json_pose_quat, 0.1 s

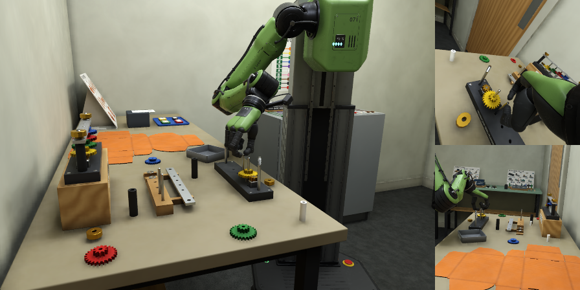R 383 -331 74, 8 -5 -100, 79 -61 10, 6, tips 17 32 106, 18 62 108, 7 43 74, -10 40 66. Base. Camera 1191 -374 312, -97 -3 -24, -3 100 0
{"arm": {"position": [0.383, -0.331, 0.074], "rotation": [0.042, 0.897, 0.440, 0.023], "gripper": 0.006, "thumb": [0.017, 0.032, 0.106], "index": [0.018, 0.062, 0.108], "middle": [0.007, 0.043, 0.074], "ring": [-0.010, 0.040, 0.066]}, "base": [0.000, 0.000, 0.000]}

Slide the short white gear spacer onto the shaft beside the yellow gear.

{"arm": {"position": [0.383, -0.331, 0.084], "rotation": [0.042, 0.902, 0.429, 0.023]}, "base": [0.000, 0.000, -0.001]}
